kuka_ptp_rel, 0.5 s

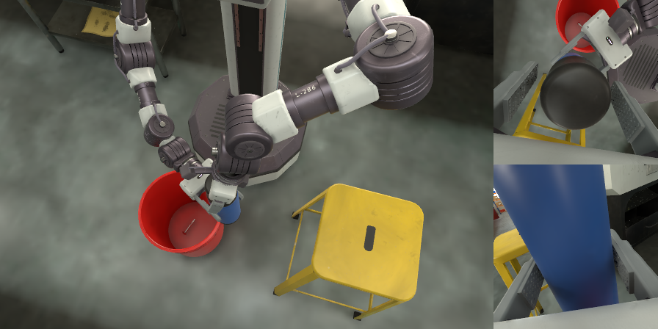R joints 20 12 -47 69 -17 21 -163, 539 115 706, 49 87 -1, 87 -49 0, 72. L joints 104 27 -117 99 -53 12 -100, 532 94 834, 4 -25 -97, -99 -11 -1, 94. Torso joints 640. Camera 747 242 1604, -35 -12 -93, -28 96 -2

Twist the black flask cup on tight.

R: PTP_REL {A1 0.11, A2 0.00, A3 0.04, A4 0.04, A5 -0.07, A6 -0.10, A7 0.11}
R: GRIP(63.8)
L: PTP_REL {A1 -5.64, A2 8.51, A3 3.82, A4 17.05, A5 6.62, A6 -33.08, A7 40.12}
SET_torso({t1 -1.0})
